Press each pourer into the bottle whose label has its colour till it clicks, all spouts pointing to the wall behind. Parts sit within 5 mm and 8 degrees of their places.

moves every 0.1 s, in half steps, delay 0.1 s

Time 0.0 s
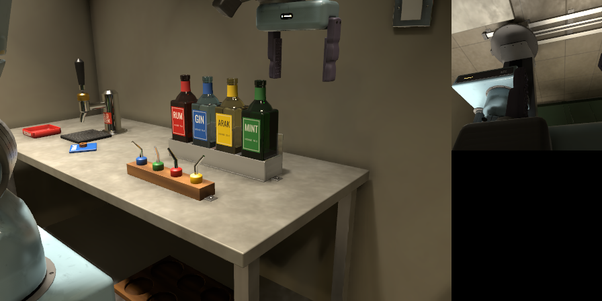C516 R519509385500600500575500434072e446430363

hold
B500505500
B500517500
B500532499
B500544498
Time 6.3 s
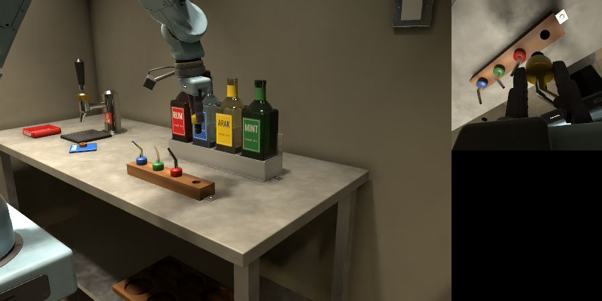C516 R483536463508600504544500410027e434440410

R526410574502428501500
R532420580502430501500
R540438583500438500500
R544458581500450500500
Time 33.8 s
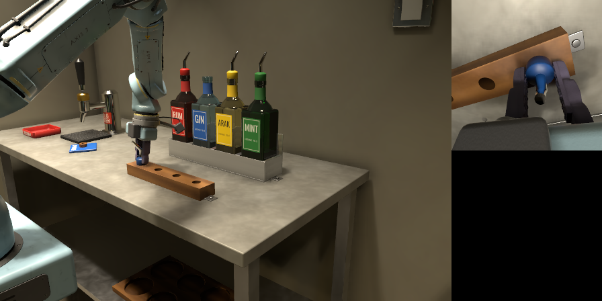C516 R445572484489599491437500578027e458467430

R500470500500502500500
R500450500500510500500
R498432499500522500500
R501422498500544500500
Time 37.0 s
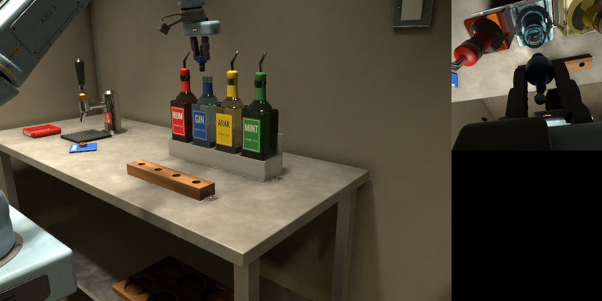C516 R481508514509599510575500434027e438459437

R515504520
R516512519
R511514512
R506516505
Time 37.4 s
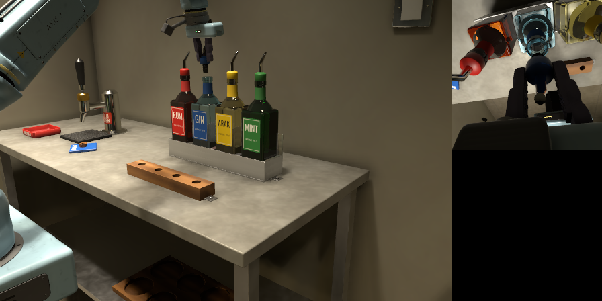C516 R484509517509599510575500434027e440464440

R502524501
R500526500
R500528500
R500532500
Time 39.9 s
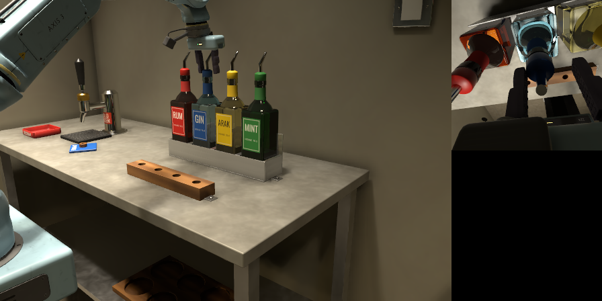C516 R484517517509599510575500434046e440464440

R453480453
R435476443
R424476441
R419480450
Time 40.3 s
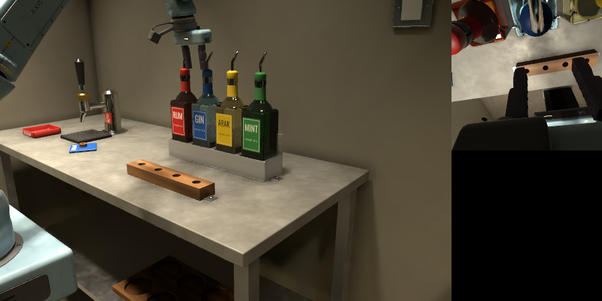C516 R474512508510599511575500434046e433451430

R420482461
R429486472
R443492481
R461496491
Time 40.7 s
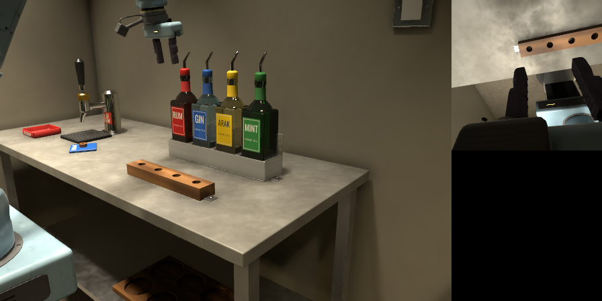C516 R457509499510599511575500434046e423441420

R475496495
R488498498
R496500499
hold
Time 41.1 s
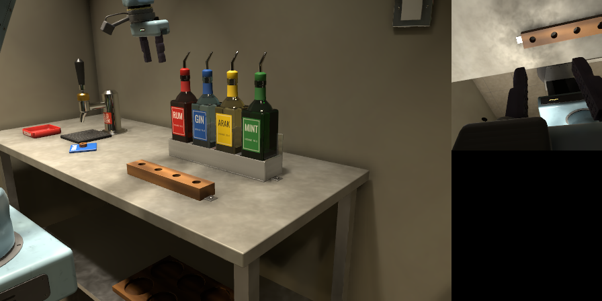C516 R451508497510599510575500434046e420439417

hold
hold
hold
hold
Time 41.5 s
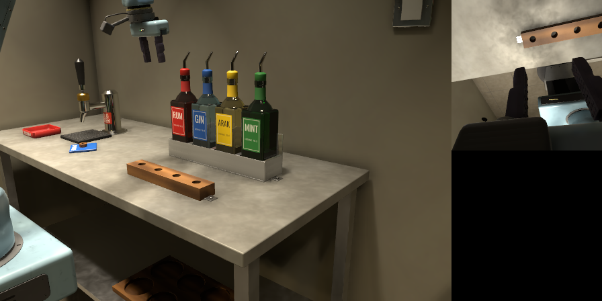C516 R451508497510599510575500434046e420439417

hold
hold
hold
hold
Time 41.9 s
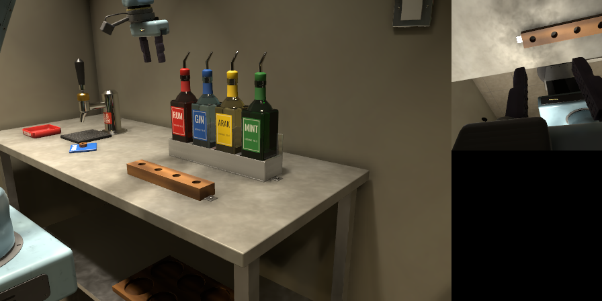C516 R451508497509599510575500434046e420439417

done
